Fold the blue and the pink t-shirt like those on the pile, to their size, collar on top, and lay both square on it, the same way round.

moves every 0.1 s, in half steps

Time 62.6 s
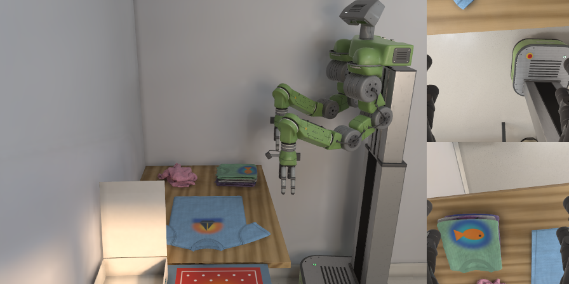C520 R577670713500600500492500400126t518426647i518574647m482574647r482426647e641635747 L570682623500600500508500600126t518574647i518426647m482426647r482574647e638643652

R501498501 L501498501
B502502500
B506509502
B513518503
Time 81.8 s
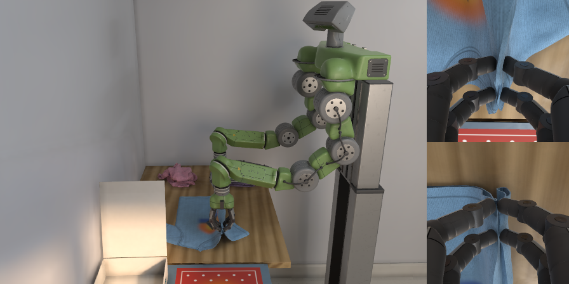C520 R502712683500600500600500500000t518492645i518507644m482508644r482492644e580650686 L503713592500600500600500501001t519509644i518492644m482492644r482509644e580658588

R475456500 L476456499
R473456502 L473454499
R472458500 L472456498
R472458500 L470456499
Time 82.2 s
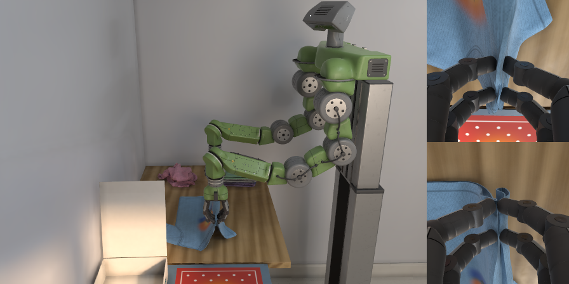C520 R496704683500600500600500500000t518492645i518507644m482508644r482492644e574646685 L497703592500600500600500501001t519509644i518492644m482492644r482509644e574653589

R469458500 L470458499
R470460502 L470460499
R470462502 L470462499
R472464500 L473464499
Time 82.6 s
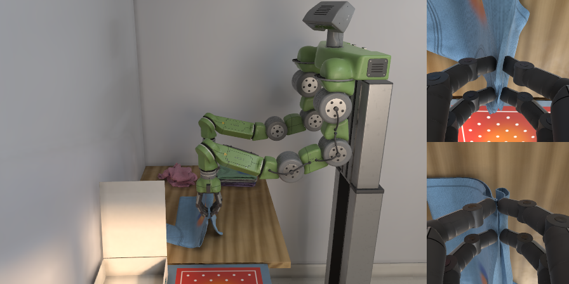C520 R489696683500600500600500500000t518492645i518507644m482508644r482492644e567641685 L490696592500600500600500500001t519509644i518492644m482492644r482509644e566648589

R473466502 L475468500
R476470502 L476470499
R479474502 L479474499
R482478502 L482478499
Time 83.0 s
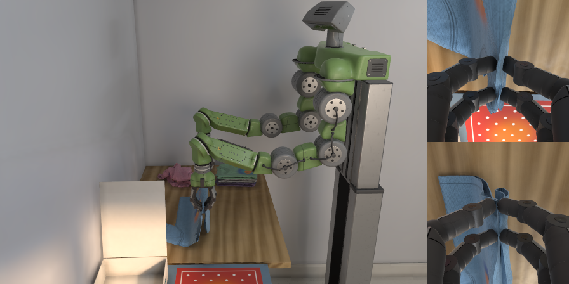C520 R484690683500600500600500500000t518492645i518507644m482508644r482492644e561638685 L485690592500600500600500500001t519509644i518492644m482492644r482509644e561644589

R484482502 L486482500
R492488500 L493490499
hold
L503498500
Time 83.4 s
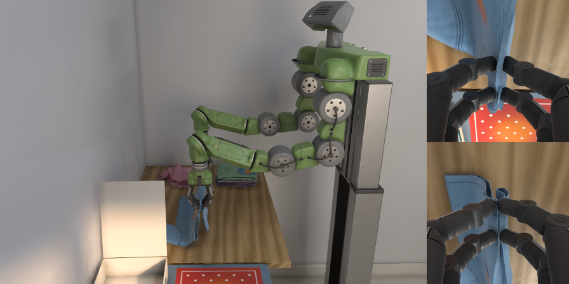C520 R482688683500600500600500500000t518492645i518507644m482508644r482492644e559636685 L483688592500600500600500501001t519509644i518492644m482492644r482509644e558642589

hold
hold
hold
hold
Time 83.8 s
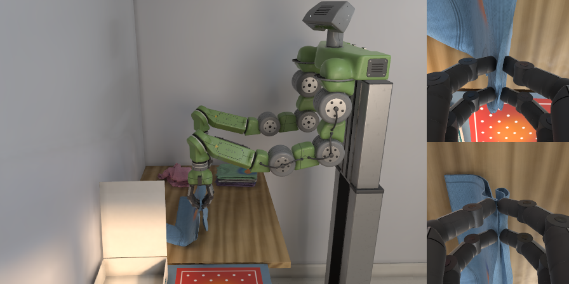C520 R482688683500600500600500500000t518492645i518507644m482508644r482492644e559636685 L483688592500600500600500501001t519509644i518492644m482492644r482509644e558642589

hold
hold
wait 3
R510502501 L508502500500498503500
R516504501500500503500e516500501 L516506498501498504500
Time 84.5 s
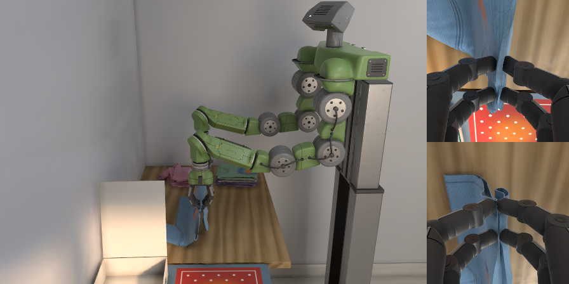C520 R483689683500600500600500500000t518492645i518507644m482508644r482492644e560636685 L484689592499600500600501501001t519509644i518492644m482492644r482509644e559643589

R521506501 L521508501501500504500
R523506500500498506500 L521506501500500506500
R524512501500498506500 L524510501500500506500
R524512501500500506500 L523510500500500506500
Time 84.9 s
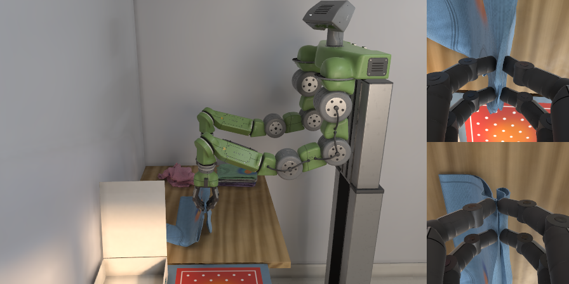C520 R487691683496600500600504501000t518492645i518507644m482508644r482492644e566638685 L488691592495600500600504501001t519509644i518492644m482492644r482509644e565646589

R524514501500500506500 L524514501500500506500
R524514501500500506500e517508500 L524516501500500506500e528526500
R525516500500500506500e534518500 L525516500500500506500e514516500
R527518501500500508500 L525518500499500507500
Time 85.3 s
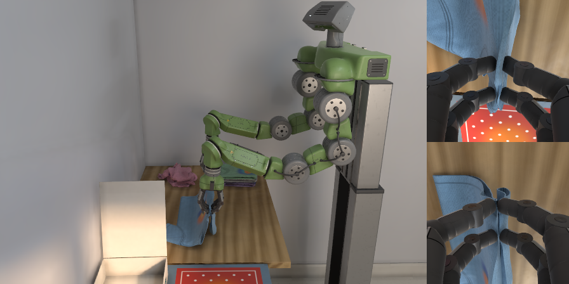C520 R492694683492600500600508501000t518492645i518507644m482508644r482492644e572641685 L492694592492600500600508501001t519509644i518492644m482492644r482509644e571650589

R528522500500500508500 L528520500500500508500
R528522500500500506500 L528522500500500508500
R528524500500500506500 L528524500500500508500
R527526501500500508500 L528528500499500507500i500530481
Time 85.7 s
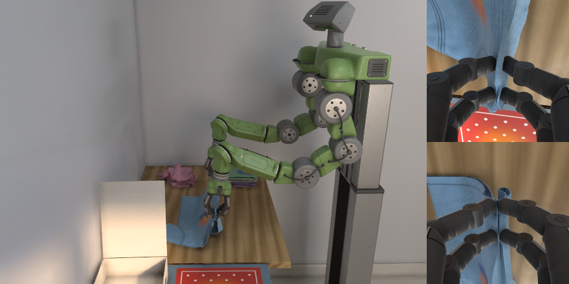C520 R497699683487599500599513501000t518492645i518507644m482508644r482492644e581646686 L498699592486599500599514501001t519509644i518492644m482492644r482509644e580654588

R528528502500500508500 L528528500499500507500
R530528501500500508500 L528526500500500508500
R530526501500500508500 L530526501500500508500
R531526500500500508500 L531526500500500508500
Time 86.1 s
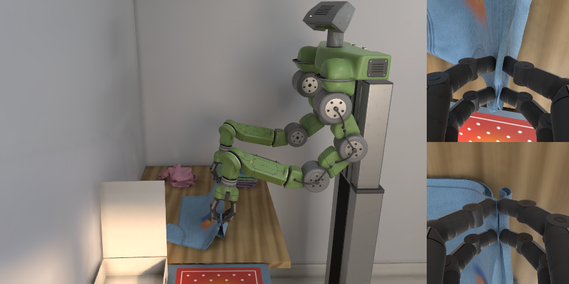C520 R503705684481598500598519501000t518491645i518507644m482508644r482492644e590649686 L503705592480598500598520501001t519509644i518492644m482491644r482509644e590658588

R530526501499500510500 L530528498500500508500
R530528501499500510500 L530528498500500508500
R530528501502500510500 L528528500499500510500
R528528500502500510500 L527528501500500511500
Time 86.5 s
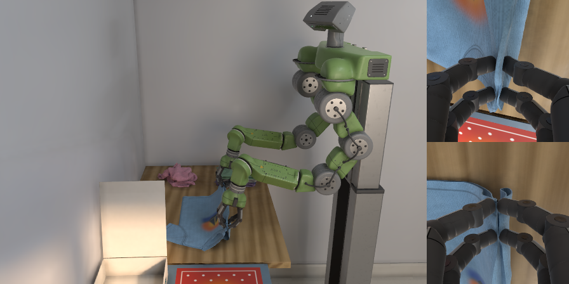C520 R508711684474597500597526501000t518491645i518507644m482508644r482492644e600652686 L509711592474596499596526501001t519509644i518492644m482491644r482509644e600660587

R528526500499500510500 L528526500502500510500
R527526501499500510500 L528526500500500508500
R527524501500500508500 L528526500499500510500
R527524501500500508500 L527524501499500510500
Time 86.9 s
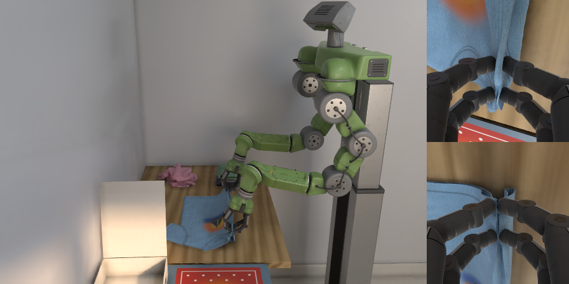C520 R513716683468595500595532501000t518491645i518507644m482508644r482492644e609654686 L514716592467595500595533501001t519509644i518492644m482491645r482508644e610662587

R527524501500500508500 L527522501500500508500
R525522500500500508500 L525522500500500508500
R524520501500500508500 L523520500500500508500
R524520501500500508500m500469481 L524520501500500506500
